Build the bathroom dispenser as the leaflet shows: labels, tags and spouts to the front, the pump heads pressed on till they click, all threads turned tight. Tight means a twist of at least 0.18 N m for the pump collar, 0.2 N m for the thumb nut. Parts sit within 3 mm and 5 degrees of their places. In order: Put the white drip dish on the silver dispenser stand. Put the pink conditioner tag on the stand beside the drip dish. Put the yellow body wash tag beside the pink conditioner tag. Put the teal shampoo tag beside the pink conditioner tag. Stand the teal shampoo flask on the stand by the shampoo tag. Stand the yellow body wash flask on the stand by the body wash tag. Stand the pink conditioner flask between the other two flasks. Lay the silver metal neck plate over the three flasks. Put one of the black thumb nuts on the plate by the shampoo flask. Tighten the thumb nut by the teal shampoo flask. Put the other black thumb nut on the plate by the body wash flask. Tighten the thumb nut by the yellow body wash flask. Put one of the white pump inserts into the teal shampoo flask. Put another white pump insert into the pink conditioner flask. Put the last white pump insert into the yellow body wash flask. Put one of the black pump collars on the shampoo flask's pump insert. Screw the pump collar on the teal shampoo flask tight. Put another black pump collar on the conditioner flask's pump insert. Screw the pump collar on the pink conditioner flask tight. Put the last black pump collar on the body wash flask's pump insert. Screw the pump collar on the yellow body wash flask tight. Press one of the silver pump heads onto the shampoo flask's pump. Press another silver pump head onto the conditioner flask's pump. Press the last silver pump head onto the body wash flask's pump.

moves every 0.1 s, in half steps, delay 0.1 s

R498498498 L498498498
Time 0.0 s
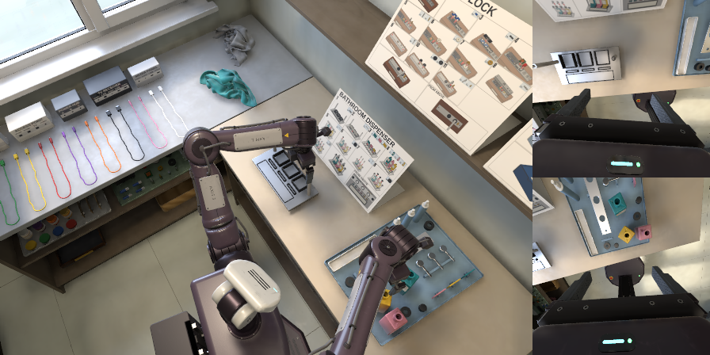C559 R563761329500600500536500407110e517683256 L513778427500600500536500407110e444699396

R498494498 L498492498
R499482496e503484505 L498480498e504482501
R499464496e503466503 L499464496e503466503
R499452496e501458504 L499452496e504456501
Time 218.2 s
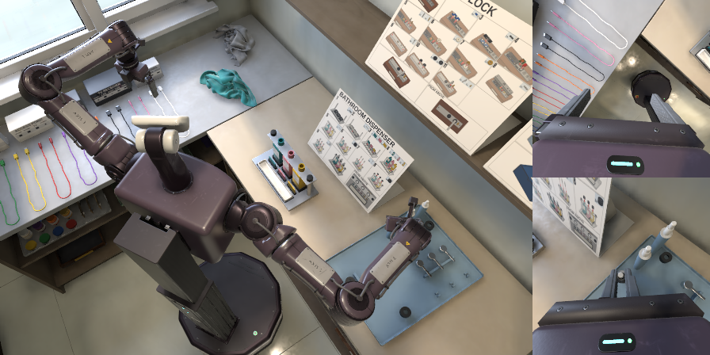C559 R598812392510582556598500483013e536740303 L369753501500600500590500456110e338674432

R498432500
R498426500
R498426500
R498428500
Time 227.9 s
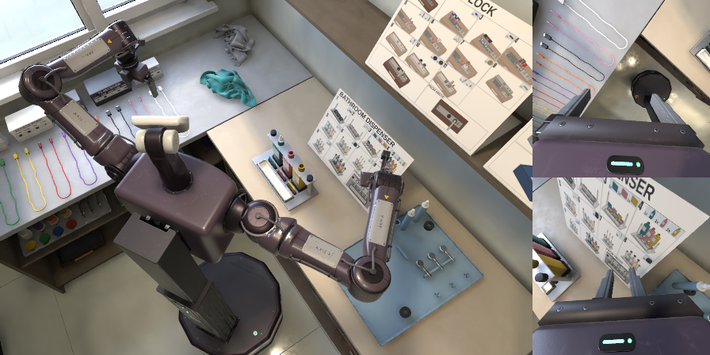C559 R583796421509582557599500484027e546731314 L369753501500600500590500456110e338674432

R598510428
R595510431
R588508438500502500500
R575508447
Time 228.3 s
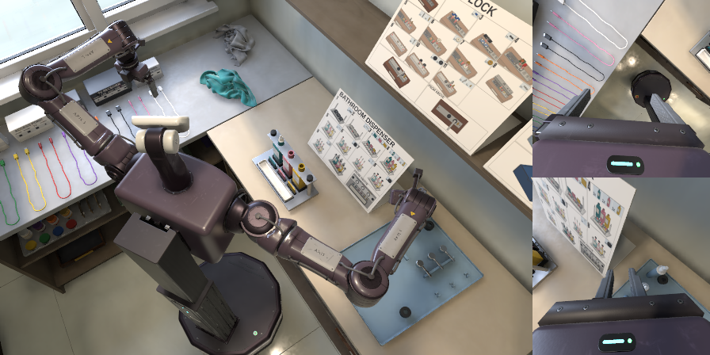C559 R605799406509582557599501484027e546730313 L369753501500600500590500456110e338674432

R549516464498502498500
R525524481
R508522492
R498516498
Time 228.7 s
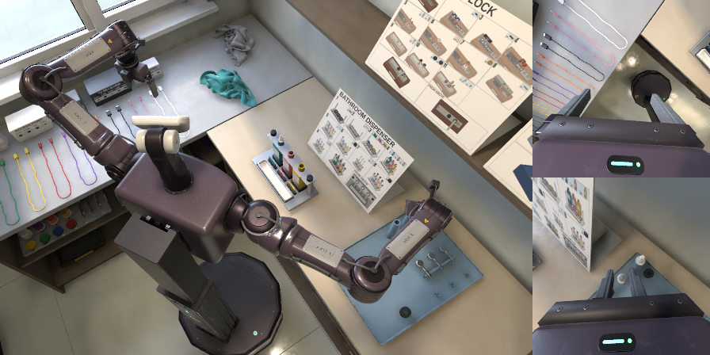C559 R612804400510582556599500483027e547730315 L370753501500600500590500456110e338674432

R496510499
R496504499
R498500500
hold
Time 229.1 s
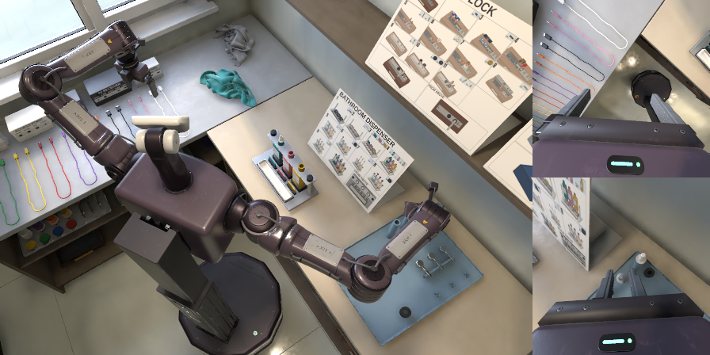C559 R612806401510582556599500483027e547730316 L369753501500600500590500456110e338674432

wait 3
R496498499
R494496501
hold
hold
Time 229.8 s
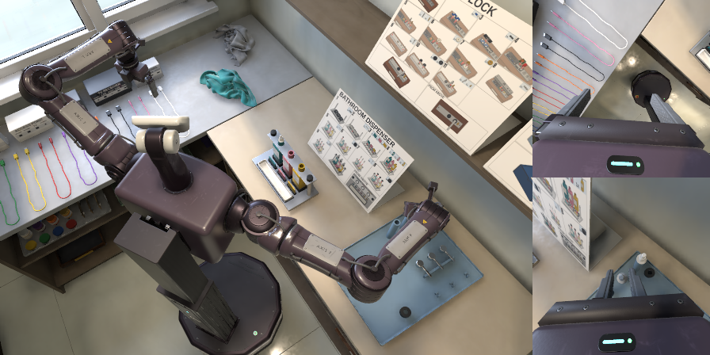C559 R612805401510582556599500483027e547730315 L369753501500600500590500456110e338674432

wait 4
R496510499
R497524497
R498530498
R498530500
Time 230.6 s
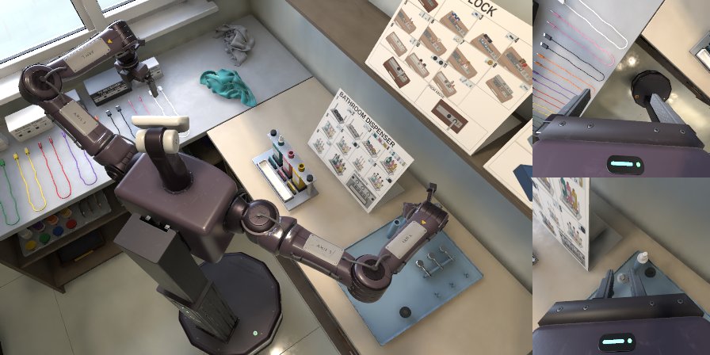C559 R612809401510582556599500483027e548730316 L369753501500600500590500456110e338674432

R498522500
R498512500
R497508497
R497504497
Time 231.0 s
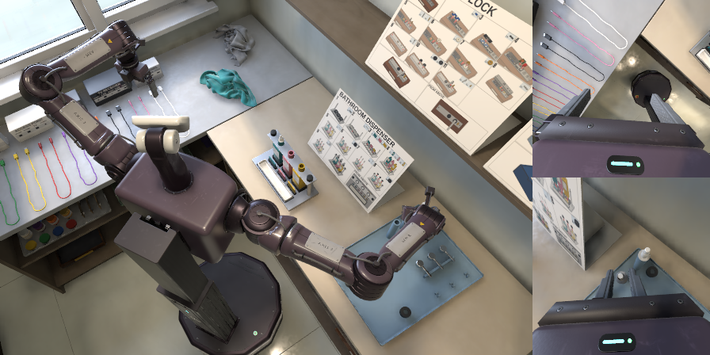C559 R612814401510582556599500483027e548730317 L369753501500600500590500456110e338674432

hold
hold
R498498500500500500473
hold
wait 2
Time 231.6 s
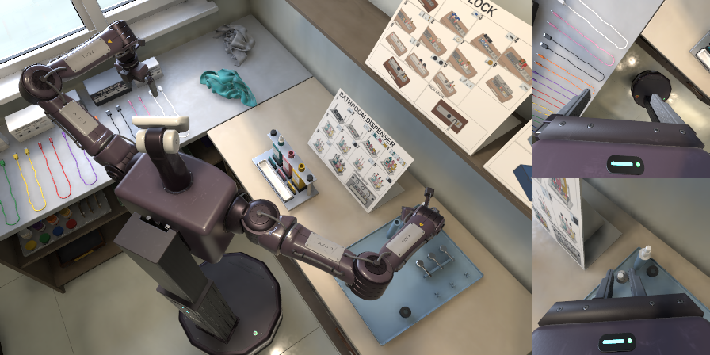C559 R612815401510582556599500483025e548730318 L369753501500600500590500456110e338674432

hold
hold
hold
hold
R498482500
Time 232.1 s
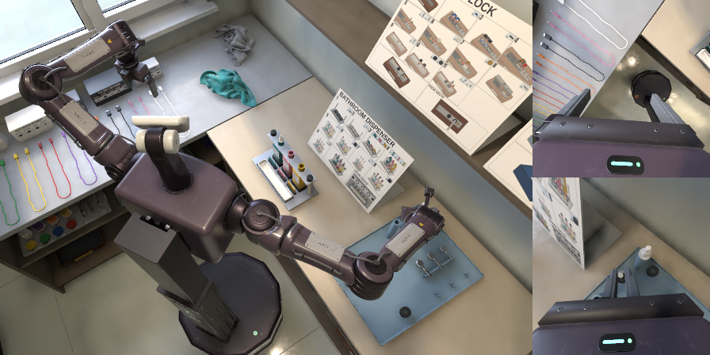C559 R612815401510582556599500483013e548730318 L369753501500600500590500456110e338674432

R498462500
R497446497
R497436497
R496430499
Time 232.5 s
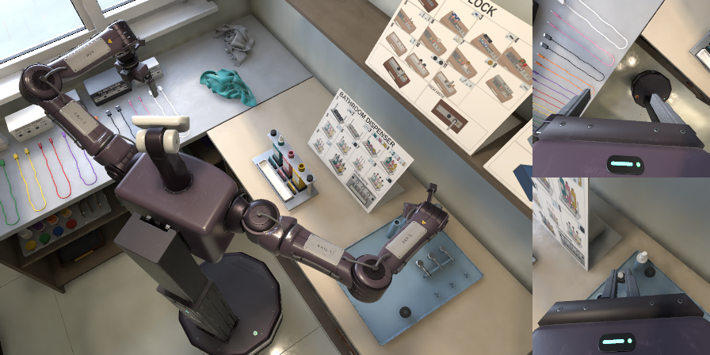C559 R612804400510582556598500483013e547729315 L369753501500600500590500456110e338674432

R496430501
R498430502e503506505
R498430500
R491430502
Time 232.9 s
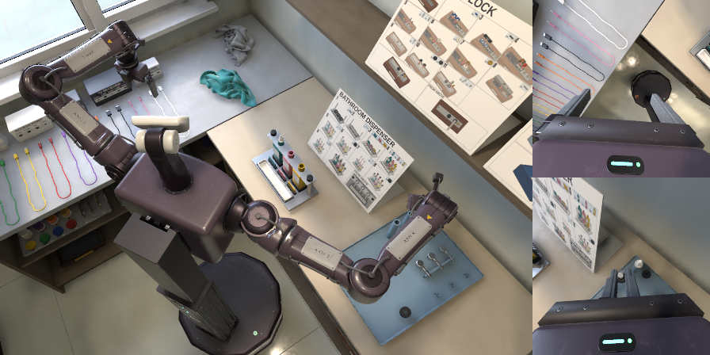C559 R612788401510582556599500483013e547730314 L369753501500600500590500456110e338674432

R479434510
R446448531
R412466552
R396476563
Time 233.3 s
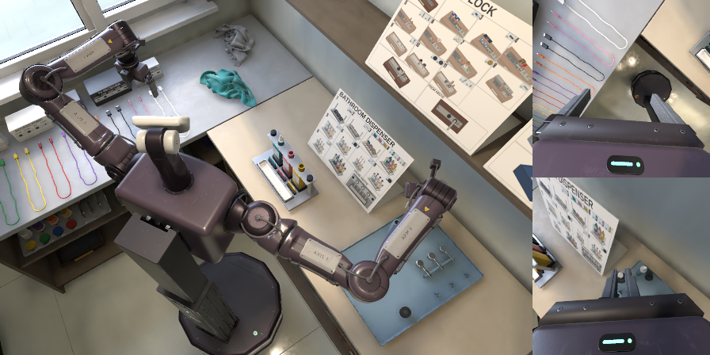C559 R601777408510582556598500483013e546730313 L370753501500600500590500456110e338674432

R391478564502498500500
R392482562
R394482562
R396482563
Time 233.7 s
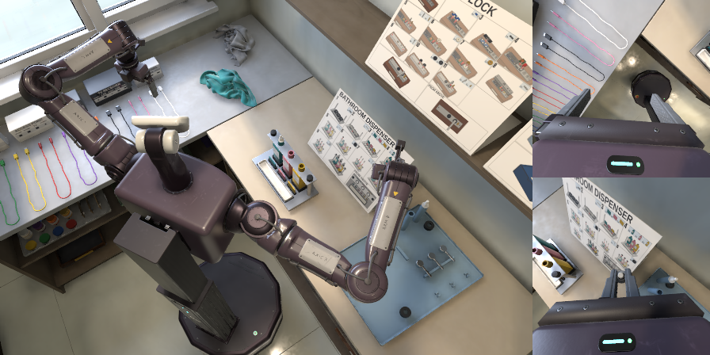C559 R577773422510582557599500483013e547729314 L369753501500600500590500456110e338674432

R394484562500498500500
R393486564
R393490564500498502500
R394492562e526476578
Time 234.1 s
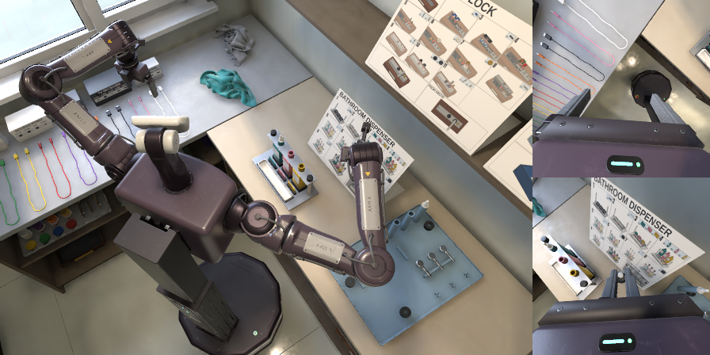C559 R554770438509582556599500484013e552726326 L369753501500600500590500456110e338674432

R394492560500498500500e523470589
R394494562e519464599
R394498562
R394496562
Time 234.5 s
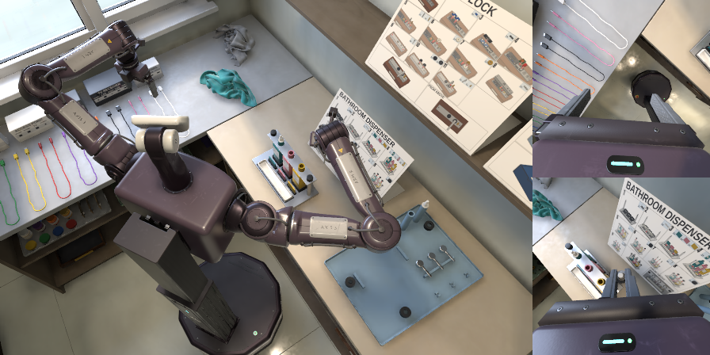C559 R531770452509582556599500485013e557719348 L369753501500600500590500456110e338674432

R394498560
R403500556e480470614
R418502547502498500500e474476597
R444510530e479490565
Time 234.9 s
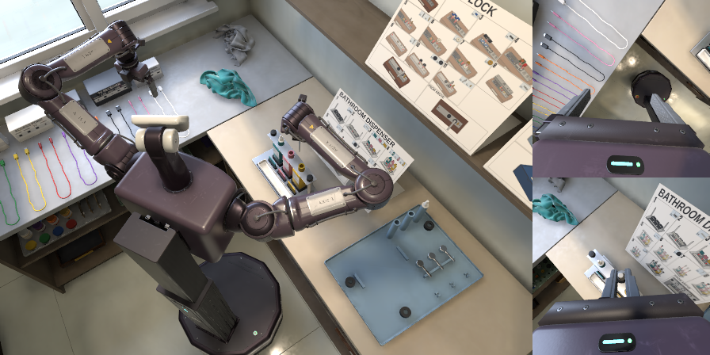C559 R509770466509582556599500485013e554713373 L369753501500600500590500456110e338674432

R470522514
R491522502
R500518498
R501512496
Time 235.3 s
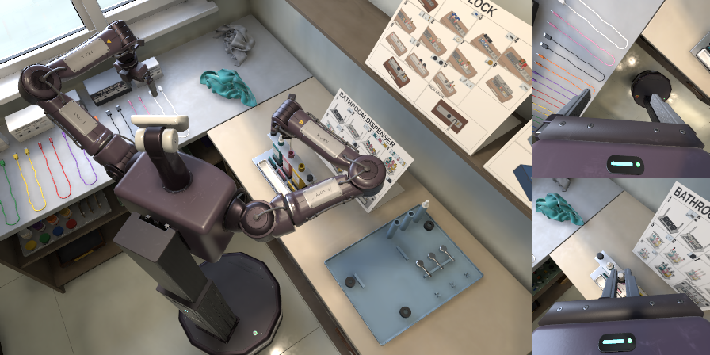C559 R505775468508582557599500486013e552714377 L369753501500600500590500456110e338674432

R501506496
hold
hold
hold
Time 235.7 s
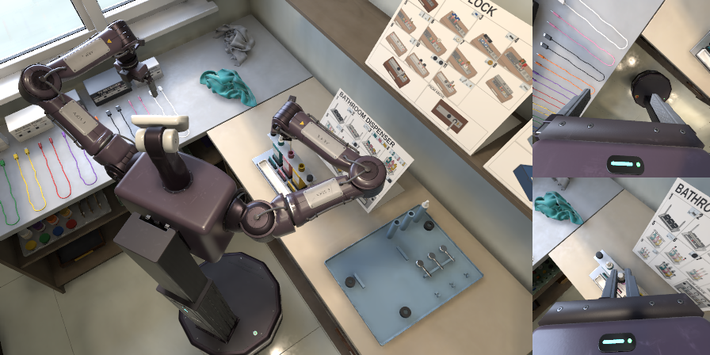C559 R505776468508582557599500486013e552714377 L369753501500600500590500456110e338674432

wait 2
R503498497
R503500497
R503500497
hold
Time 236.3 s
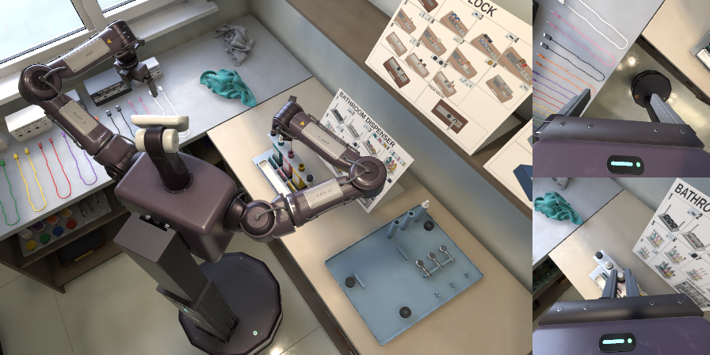C559 R506776468508582557599500486013e553715377 L369753501500600500590500456110e338674432

hold
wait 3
R499512496
R499530496
R500552498
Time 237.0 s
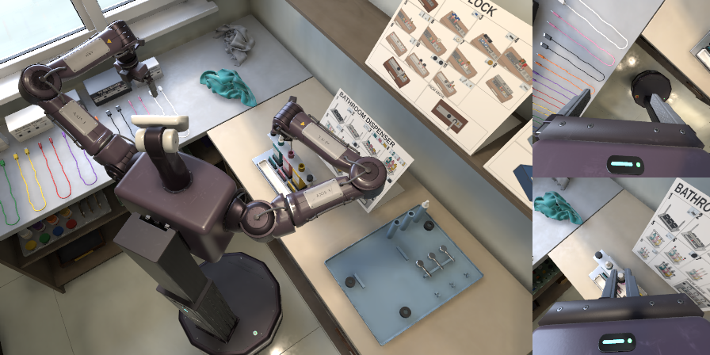C559 R506778468508582557599500486013e553716377 L369753501500600500590500456110e338674432

R502568498
R501576496e503532507
R499570496e501528504
R499554496e501524504
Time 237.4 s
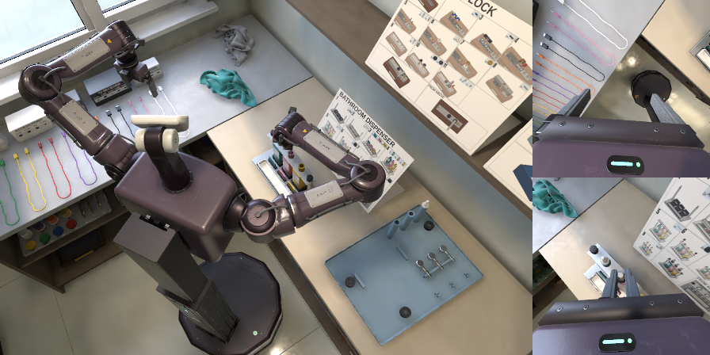C559 R506793468508582557599500486013e553723378 L369753501500600500590500456110e338674432

R499540496
R501526496
R500516498
R500508498
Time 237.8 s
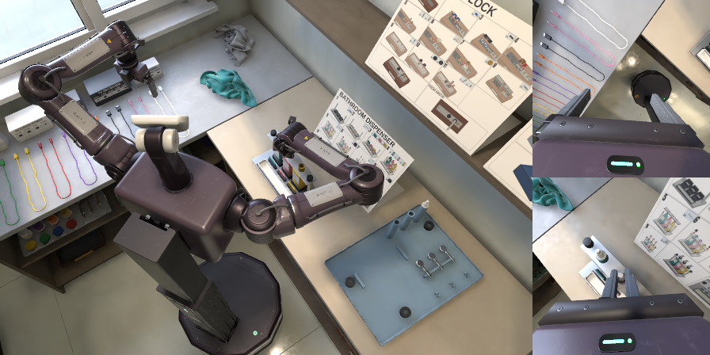C559 R506802468508582557599500486013e553726378 L369753501500600500590500456110e338674432

R500504498
hold
hold
hold
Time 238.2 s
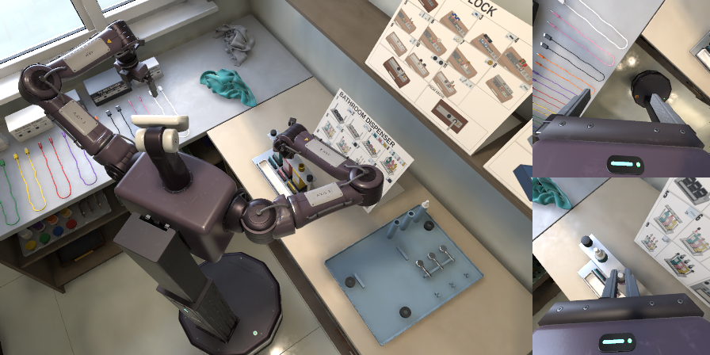C559 R506803468508582557599500486013e553727378 L369753501500600500590500456110e338674432

R501512496
R500524498
R500524498
R500518498
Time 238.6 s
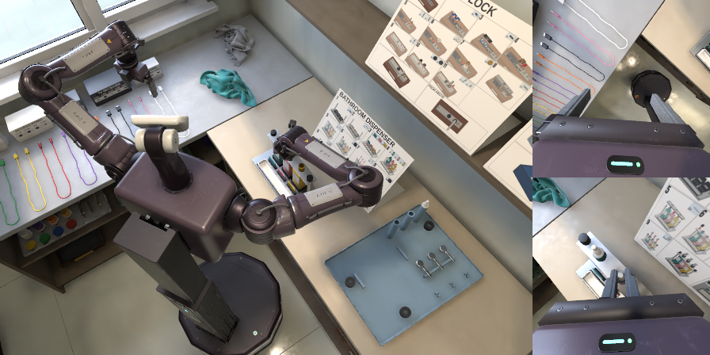C559 R506807468508582557599500486013e553729379 L369753501500600500590500456110e338674432

R501512496
R499506496
hold
hold
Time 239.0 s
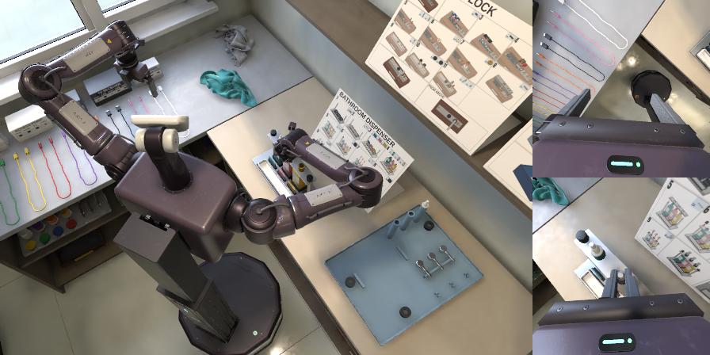C559 R506809468508582557599500486013e553730378 L369753501500600500590500456110e338674432

hold
R500502498500500500511
hold
hold
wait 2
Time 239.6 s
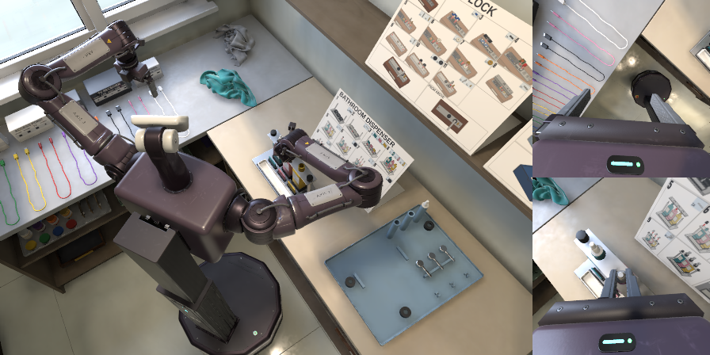C559 R505809468508582557599500486024e553730379 L369753501500600500590500456110e338674432

hold
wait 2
R500480498
R505462497
R523446487498504500500e504470482
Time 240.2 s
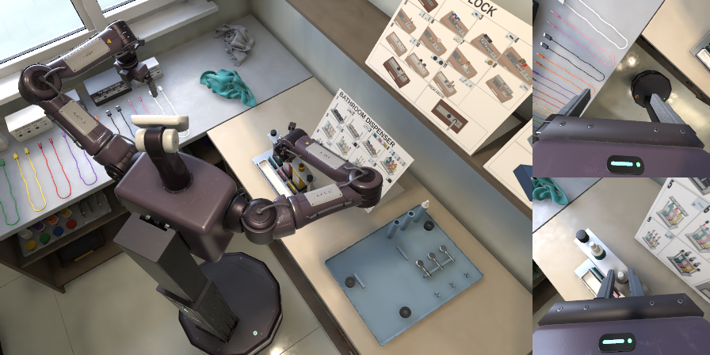C559 R506806468508582557599500486024e554728378 L369753501500600500590500456110e338674432

R545440475498508502503e511470459
R579458460498514502500e518482430
R606482448498518502500e519496408
R617492444498518502500e516506403
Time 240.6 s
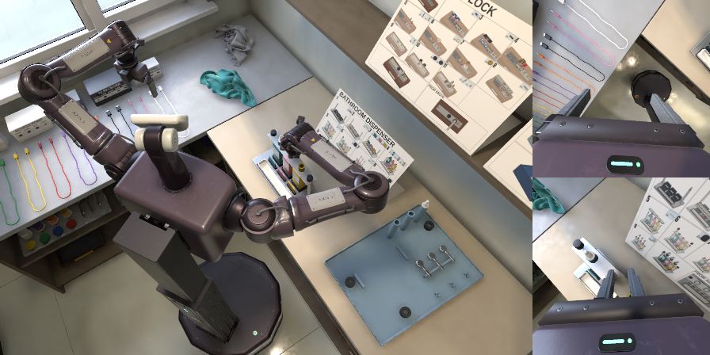C559 R519796461512583555597500478027e557724363 L369753501500600500590500456110e338674432

R617494444498520502500e506508407
R615494444498520500500e501506414
R613494443498520500500e495504421
R615494444498520500500
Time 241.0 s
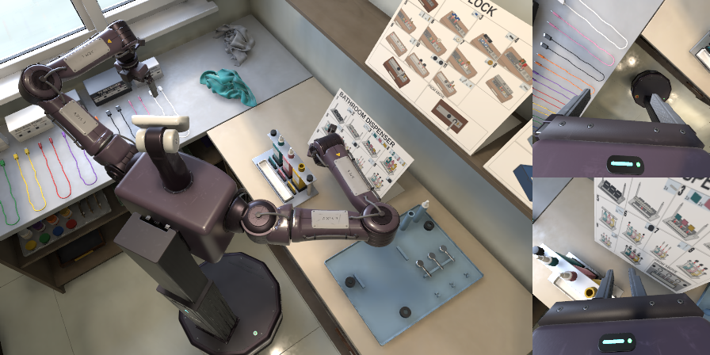C559 R545795449520584551593500464027e557725342 L369753501500600500590500456110e338674432

R615496444498520500500
R615502444498520500500
R615502444500520498500
R615502446500520498500
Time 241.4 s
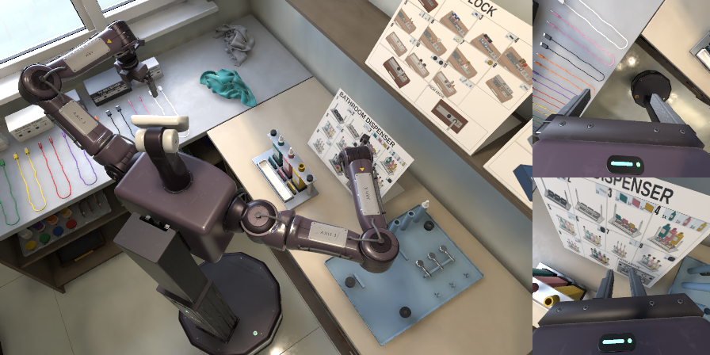C559 R571795436527584547586500450027e553728328 L369753501500600500590500456110e338674432

R613504445500520498500
R613506445502520498500
R613508443502520498500
R613510443502520498500
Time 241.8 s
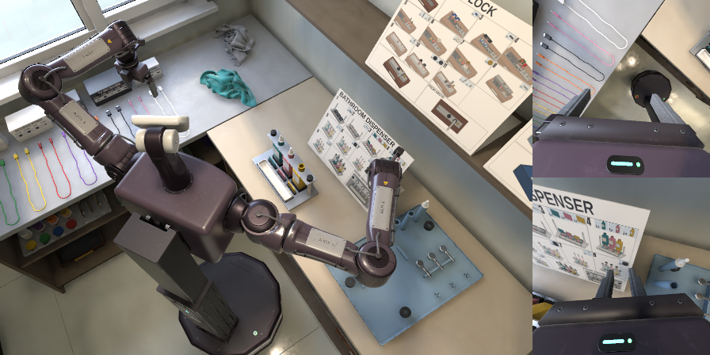C559 R596797423535584543578500437027e551728322 L369753501500600500590500456110e338674432

R613508445503520497500
R604506449503520497500
R588508456502516498500
R558516472500510498500
